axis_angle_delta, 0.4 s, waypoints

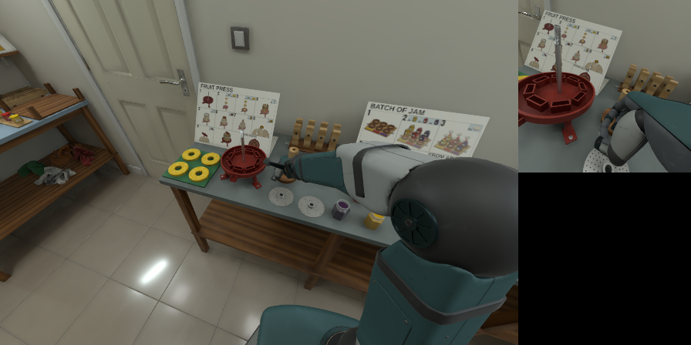R 542 240 92, 6 43 -90, 99 -13 0, 0, tips 18 40 107, 19 52 108, 7 43 74. Base. Head 12 45. Camera 20 189 625, 70 14 -70, 20 -98 0

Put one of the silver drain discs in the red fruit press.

position: -1.9 -3.6 -5.1; rotation: -0.03 -0.03 -1.00 2.5; gripper: 2.2; thumb: -0.2 -1.8 0.0; index: -0.3 2.1 -0.1; middle: 0.0 0.0 0.0
